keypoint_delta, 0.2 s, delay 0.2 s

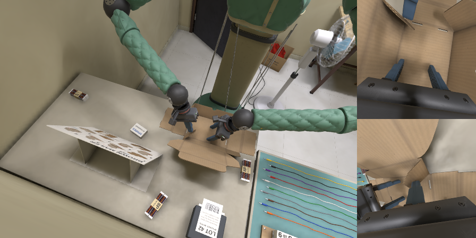R 99 785 441, 34 90 -26, -88 40 25, 0. L 207 824 444, -45 88 15, 32 0 95, 63. Base. Camera 1641, 4 84 53, 100 -5 0

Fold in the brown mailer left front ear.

R465494529490498484490498484 L497509502503500504499500495 B500500501
